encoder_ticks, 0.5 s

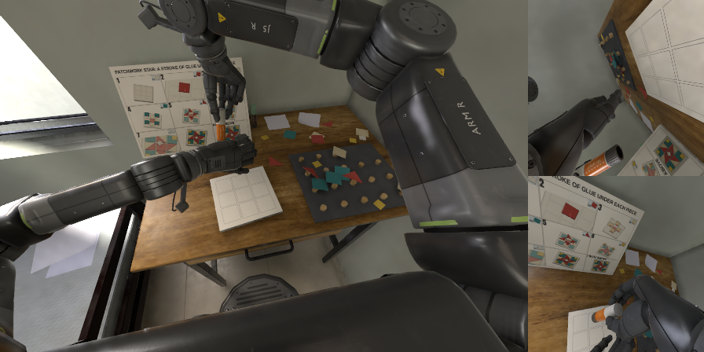R joints 110 7 -89 76 -90 101 -84, 480 26 1214, -28 16 -95, 83 -46 -32, 16, tips 15 29 124, 24 61 125, 6 60 124, -10 43 56, -22 42 51. L joints 67 45 -77 129 25 -39 -30, 454 12 1123, 93 -20 -32, 24 97 9, 0, tips 64 -96 79, 23 -80 105, 5 -84 111, -13 -78 106, -32 -69 91. Torso joints 388. Base. Head -10 52. Camera 67 -12 1473, 60 -11 -79, -17 -98 0
3299,2131,1040,2907,1025,3192,1094,16,15,29,124,24,61,125,6,60,124,-10,43,56,-22,42,51,2805,2564,1172,3521,2333,1607,1703,0,64,-96,79,23,-80,105,5,-84,111,-13,-78,106,-32,-69,91,388,0,0,2048,1933,2640

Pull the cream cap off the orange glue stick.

3299,2131,1040,2907,1025,3193,1093,1,16,42,121,23,55,123,6,54,122,-11,42,57,-21,41,51,2806,2583,1165,3467,2338,1682,1672,0,65,-96,80,23,-81,105,5,-85,111,-13,-78,106,-31,-70,92,388,0,0,2048,1934,2638
